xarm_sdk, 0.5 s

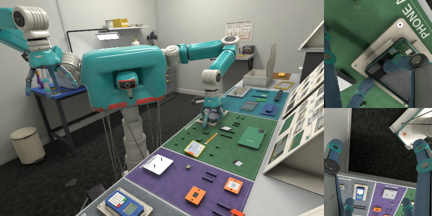R 370 -296 289, 1 0 -100, 0 100 0, 126, tips 0 -73 123, 72 0 123, 0 72 123, -72 0 123. L 365 338 19, 4 3 -100, -83 -55 -5, 25, tips 0 20 111, 90 0 114, 0 -19 111, -86 0 116. Base. Camera 1071 -145 447, -88 29 -39, 34 94 -7
right.set_servo_cartesian([370.0, -296.2, 288.7, 179.8, 0.6, 180.0])
right.set_gripper_position(850)
right.move_thumb(0.0, -72.6, 123.2)
right.move_index(72.4, 0.0, 123.3)
right.move_middle(0.0, 72.4, 123.3)
right.move_ring(-72.4, 0.0, 123.3)
left.set_servo_cartesian([365.4, 338.4, 18.7, -177.2, 0.1, -56.6])
left.set_gripper_position(169)
left.move_thumb(0.0, 19.8, 111.1)
left.move_index(90.4, 0.0, 113.6)
left.move_middle(0.0, -18.6, 111.2)
left.move_ring(-86.4, 0.0, 115.6)
base.move(0.0, 0.0, 0.0)

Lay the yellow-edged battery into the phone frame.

right.set_servo_cartesian([370.0, -296.3, 288.7, 179.8, 0.6, 180.0])
right.move_middle(0.0, 72.3, 123.3)
left.set_servo_cartesian([387.1, 312.6, 41.5, -179.1, -0.2, -56.5])
left.set_gripper_position(402)
left.move_thumb(0.0, 36.4, 117.4)
left.move_index(94.4, 0.0, 109.6)
left.move_middle(0.0, -36.6, 117.2)
left.move_ring(-95.8, 0.0, 109.2)
base.move(-0.1, 0.0, 0.0)
